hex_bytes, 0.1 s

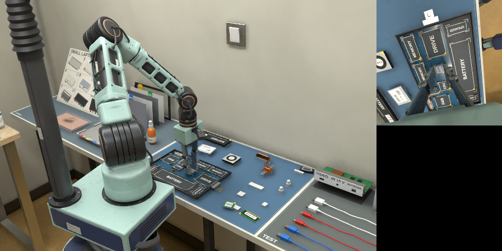R -39 838 1307, 0 100 1, -67 1 -75, 26. Base. Camera 1655, -3 45 89, 100 6 0

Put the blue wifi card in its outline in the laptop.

800800800800800800B38800800800
